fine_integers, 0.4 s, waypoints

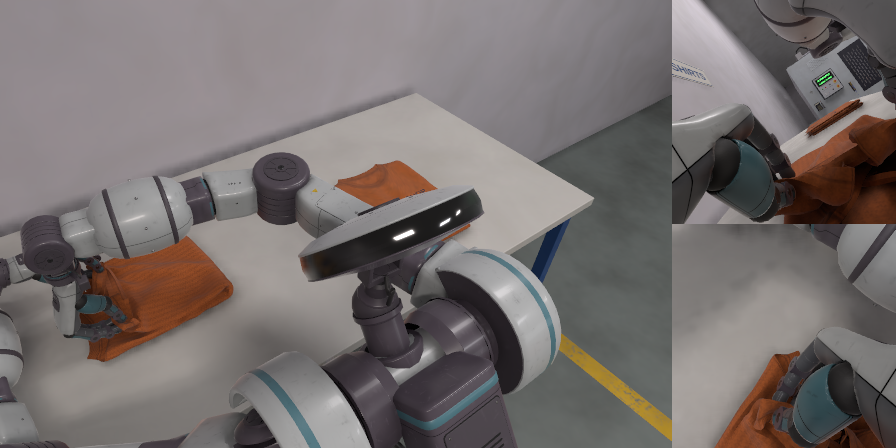R 642 295 863, 1 -67 -74, -1 74 -67, 1, tips 22 49 152, 31 70 153, 5 70 153. L 813 290 868, 2 -67 -74, -1 74 -67, 0, tips 22 -50 152, 30 -71 155, 6 -69 154. Base. Camera -195 379 1792, 59 -47 -66, -59 -80 4
64212,29514,86266,-190,29252,-11188,106,2187,4867,15164,3054,6982,15342,539,7044,15347,81310,28994,86815,-190,29136,-11291,0,2188,-4982,15173,3003,-7071,15468,627,-6882,15419,0,0,0

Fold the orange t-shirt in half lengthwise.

64223,29656,86296,-190,29236,-11225,0,2390,6927,14338,2974,5672,14855,600,6487,15135,81244,29063,86545,-188,29143,-11439,0,2448,-6973,14340,2944,-5436,14841,618,-6151,15088,-46,3,15
